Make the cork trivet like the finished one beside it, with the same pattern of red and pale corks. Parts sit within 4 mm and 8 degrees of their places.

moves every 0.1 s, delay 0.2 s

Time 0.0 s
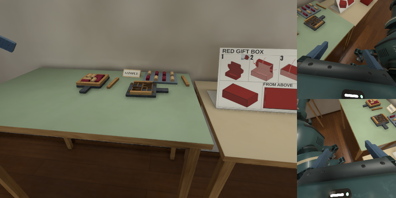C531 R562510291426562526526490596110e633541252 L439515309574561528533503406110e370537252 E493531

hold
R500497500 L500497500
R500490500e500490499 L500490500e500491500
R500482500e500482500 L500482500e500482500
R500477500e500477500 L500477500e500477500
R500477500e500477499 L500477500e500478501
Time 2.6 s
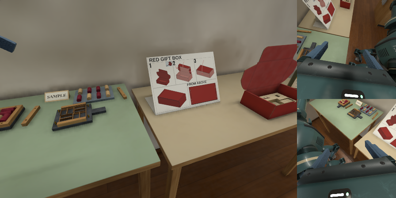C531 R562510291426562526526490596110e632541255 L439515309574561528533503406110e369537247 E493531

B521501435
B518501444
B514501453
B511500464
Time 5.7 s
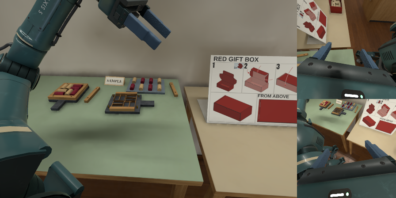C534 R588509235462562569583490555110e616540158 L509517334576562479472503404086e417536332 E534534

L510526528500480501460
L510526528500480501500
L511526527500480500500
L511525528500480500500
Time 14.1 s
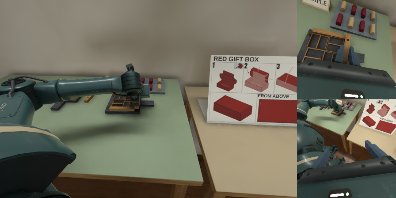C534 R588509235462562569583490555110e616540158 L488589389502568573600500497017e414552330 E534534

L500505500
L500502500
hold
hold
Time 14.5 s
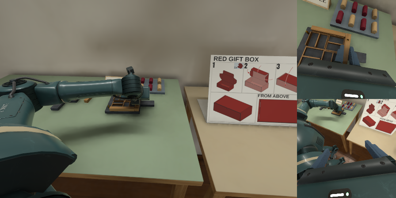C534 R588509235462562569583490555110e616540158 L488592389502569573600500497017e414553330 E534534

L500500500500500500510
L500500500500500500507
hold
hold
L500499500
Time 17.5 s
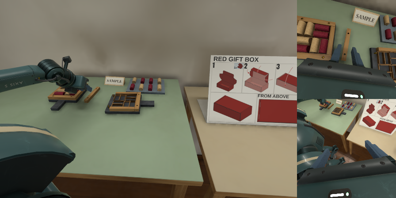C534 R588509235462562569583490555110e616540158 L425586398511573568599499484032e385537295 E534534

L504518518
L503522517
L502520511500499500500
L501513505
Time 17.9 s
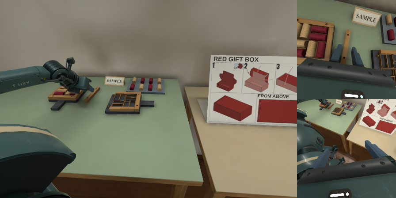C534 R588509235462562569583490555110e616540158 L426590403511574567599500483032e387538300 E534534

L500506501
hold
L500500500
L500500500500500500478
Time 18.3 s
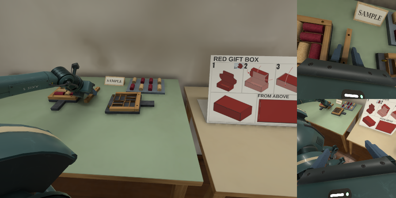C534 R588509235462562569583490555110e616540158 L426596406511574567599500484032e389539303 E534534

hold
hold
hold
hold
hold
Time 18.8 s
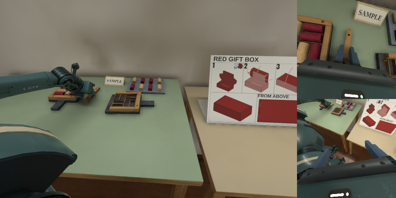C534 R588509235462562569583490555110e616540158 L426596406511574567599500484017e389539303 E534534

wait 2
L500494500
L501487499
L503476498500499500500
L506467496500498500500
L514464490500497501500
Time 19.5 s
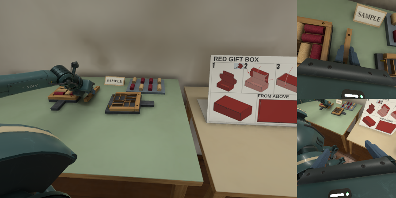C534 R588509235462562569583490555110e616540158 L427594406511574567599500484017e388539303 E534534

L522468484500496501500
L531480478500496500500
L536492475500496500500
L538503473500496500500
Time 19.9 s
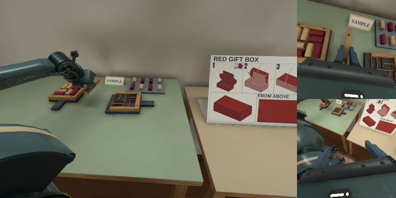C534 R588509235462562569583490555110e616540158 L432581402507574567599501488017e388538302 E534534

L537508474500496500500
L532512477499496500500
L527515481499497500500
L518514487
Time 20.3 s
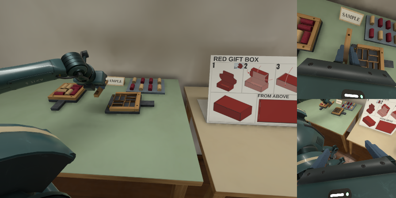C534 R588509235462562569583490555110e616540158 L447580391503573568600501494017e389539304 E534534

L510510492500499500500
L505505497
L502503499
hold
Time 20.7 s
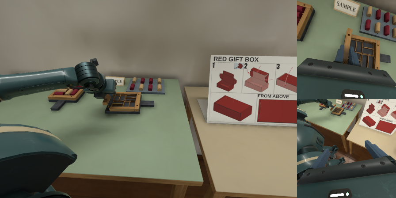C534 R588509235462562569583490555110e616540158 L455585385501574568600501497017e391541308 E534534

hold
L500500500
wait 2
L500502500500499499500
L500505501
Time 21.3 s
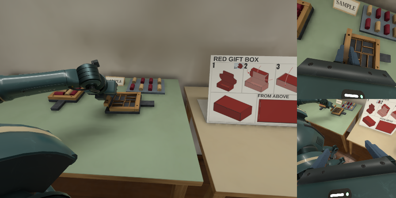C534 R588509235462562569583490555110e616540158 L456586385501574568600501497017e392541308 E534534

L499506501
L500506501
L500506500
L500507500
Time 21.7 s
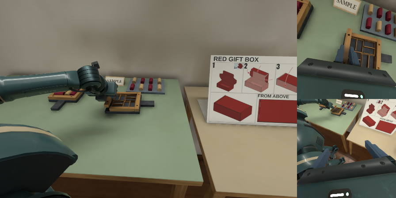C534 R588509235462562569583490555110e616540158 L456588385501574568600500498017e392541308 E534534

L500507500
L500507500
L500507500
L500506500
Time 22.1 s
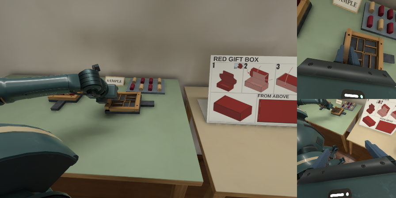C534 R588509235462562569583490555110e616540158 L456590385501574568600500498017e392541309 E534534

hold
hold
hold
L500500500500500500510
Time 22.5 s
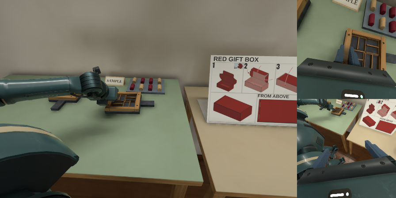C534 R588509235462562569583490555110e616540158 L456592385501574568600500498017e392541309 E534534

L500500500500500500507
hold
hold
L500497500
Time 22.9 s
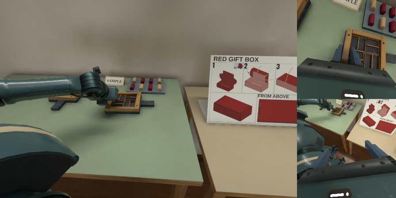C534 R588509235462562569583490555110e616540158 L456592385501574568600500498024e392541309 E534534

L500491500
L500480499500500500534
L500468498
L499461494
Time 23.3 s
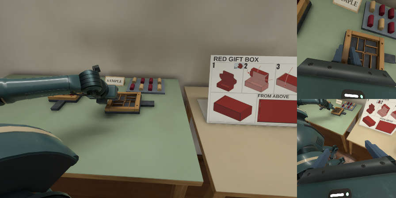C534 R588509235462562569583490555110e616540158 L456590385501574567600500498024e392541309 E534534

L499461490
L500470487
L500483487
L500494491
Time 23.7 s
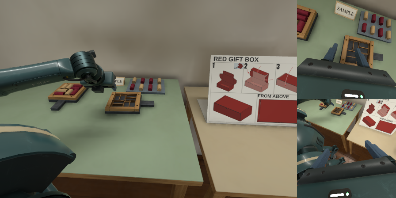C534 R588509235462562569583490555110e616540158 L456575382501574568600500498058e391540307 E534534

hold
L500500499
hold
hold
B499501499
